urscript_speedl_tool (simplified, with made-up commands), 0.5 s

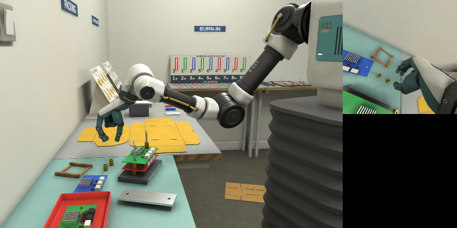R -196 292 929, 1 100 0, -97 1 23, 26, tips 15 27 125, 24 67 126, 6 67 126, -10 40 66, -22 39 60. Base. Camera 1190, 0 22 97, 100 0 0

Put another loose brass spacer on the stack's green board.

speedl(in_tool([0.000, 0.005, 0.074, 0.00, 0.00, 0.00]), a=5)
rq_move(187)
set_thumb([0.000, 0.000, 0.000])
set_index([0.000, 0.000, 0.000])
set_middle([0.000, 0.000, 0.000])
set_ring([0.000, 0.000, 0.000])
set_little([0.000, 0.000, 0.000])
set_base([0.000, 0.000, 0.000])
